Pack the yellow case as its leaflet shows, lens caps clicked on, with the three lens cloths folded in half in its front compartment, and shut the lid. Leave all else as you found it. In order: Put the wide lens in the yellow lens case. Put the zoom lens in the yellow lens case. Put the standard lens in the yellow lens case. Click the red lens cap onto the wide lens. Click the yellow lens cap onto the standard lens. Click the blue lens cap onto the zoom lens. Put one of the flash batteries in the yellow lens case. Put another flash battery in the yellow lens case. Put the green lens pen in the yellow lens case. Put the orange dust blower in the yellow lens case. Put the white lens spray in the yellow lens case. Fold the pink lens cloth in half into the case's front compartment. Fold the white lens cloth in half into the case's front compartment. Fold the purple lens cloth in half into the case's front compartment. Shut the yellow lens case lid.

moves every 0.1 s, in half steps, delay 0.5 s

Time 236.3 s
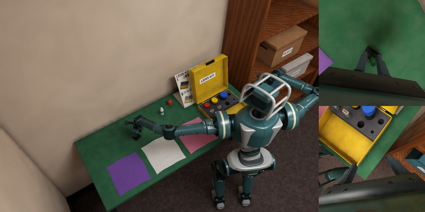C550 R668896611457590507516500599090e751852561 L429926545472595511536500593028e499850493

hold
hold
L500498500
L500496500
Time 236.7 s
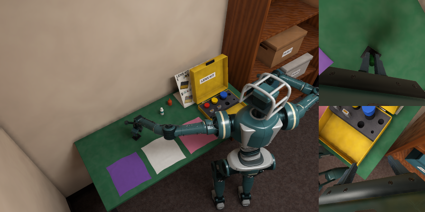C550 R668896611457590507516500599090e751852561 L429926545472595511536500593015e499850493

L502488501
L502480501
L499472502
L500464500
L502450501e501496484
L506438500
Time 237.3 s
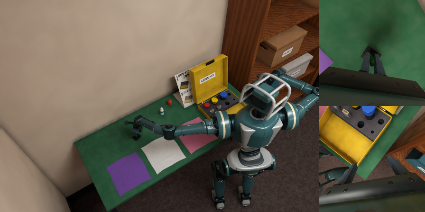C550 R668896611457590507516500599090e751852561 L429926545472595511536500593013e499850493

L519436500498502499500
L533438503498506499500
L553452505500510500500
L573466508500512500500
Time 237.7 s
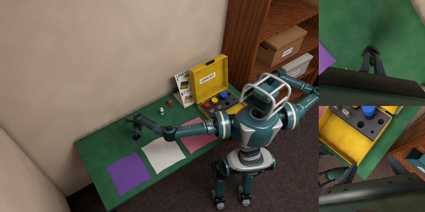C550 R668896611457590507516500599090e751852561 L429920546472595511536500593013e499850491

L585476509499514497500
L589478511499516497500
L583480509499516497500
L573484508499514497500e510510476
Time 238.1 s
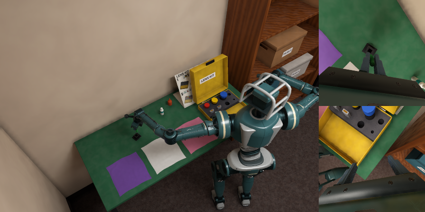C550 R668897611457590507516500599090e751852561 L433906546472595511538500592013e500851485

L552490507501510498500e507512485
L530496504
L512500502
hold
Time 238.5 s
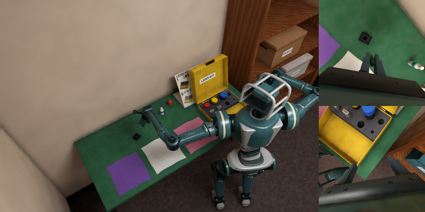C550 R668896611457590507516500599090e751851561 L450900548473595514547500588013e503854475

hold
hold
L508500503500502500500
L520500504500504500500
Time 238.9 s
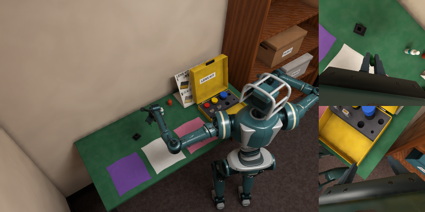C550 R668896611457590507516500599090e751852561 L462897548475595516554500584013e505856471

L541500509500508500500
L562498516500512500500
L578498520500516500500
L587498523498518499500e501504496
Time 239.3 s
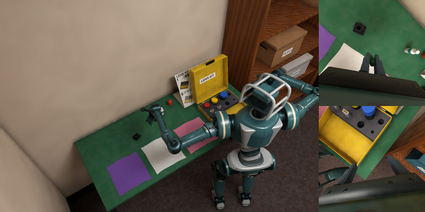C550 R668896611457590507516500599090e751852561 L462897549475596516554500584013e505855471

L587498523499516497500e499506504
L589498523501516498500e497502508
L589498523500518500500e494496511
L589500523500518500500e492494518
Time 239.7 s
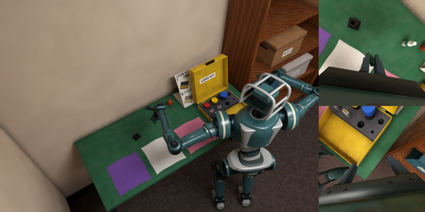C550 R668896611457590507516500599090e751852561 L473897551476595518560500580013e506855470

L589500523501518498500
L587498523501518498500
L587498523500516500500
L589498523500516500500
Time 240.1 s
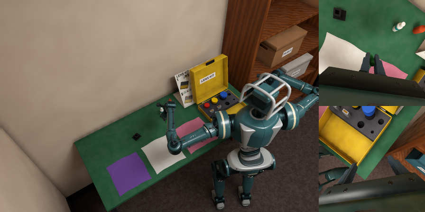C550 R668896611457590507516500599090e751852561 L492896556479596520569500572013e506856470

L589498523500518500500
L587498523500518500500
L586498527500518500500
L585498528501518498500
